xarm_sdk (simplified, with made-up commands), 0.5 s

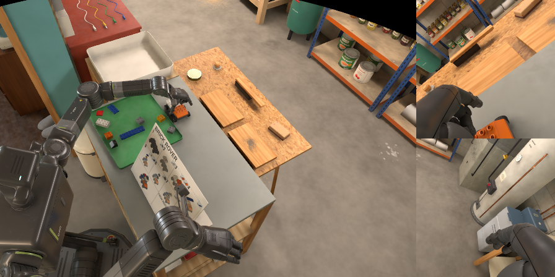R 604 -172 446, 0 0 -100, 100 0 0, 96, tips 15 -12 123, 21 106 124, 4 106 125, -13 107 122, -28 104 102. L 495 641 83, 0 -1 -100, -86 -51 1, 70, tips 15 10 123, 15 -106 124, 6 -44 74, -10 -40 66, -21 -39 60. Base. Camera 531 -422 1298, 6 58 -81, 100 -3 6
right.set_servo_cartesian([604.1, -171.6, 445.9, -179.9, -0.1, 90.0])
right.set_gripper_position(850)
right.move_thumb(14.9, -12.0, 123.1)
right.move_index(21.1, 105.6, 124.2)
right.move_middle(3.9, 106.3, 125.3)
right.move_ring(-12.5, 106.7, 121.6)
right.move_little(-28.1, 104.4, 102.2)
left.set_servo_cartesian([495.2, 641.5, 82.6, 179.6, -0.2, -59.1])
left.set_gripper_position(621)
left.move_thumb(14.6, 10.4, 123.4)
left.move_index(15.2, -105.5, 123.7)
left.move_middle(5.8, -43.9, 74.4)
left.move_ring(-9.7, -40.5, 65.8)
left.move_little(-20.9, -38.6, 59.5)
base.move(0.0, 0.0, 0.0)

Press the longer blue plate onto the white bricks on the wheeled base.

right.set_servo_cartesian([603.8, -171.6, 446.0, -179.9, -0.1, 90.0])
left.set_servo_cartesian([416.8, 607.7, 94.4, 179.6, -0.2, -31.5])
left.set_gripper_position(320)
left.move_thumb(16.4, -15.3, 106.4)
left.move_index(15.3, -84.4, 115.8)
left.move_middle(5.8, -43.9, 74.0)
left.move_ring(-9.7, -40.2, 65.6)
left.move_little(-20.7, -38.7, 59.7)
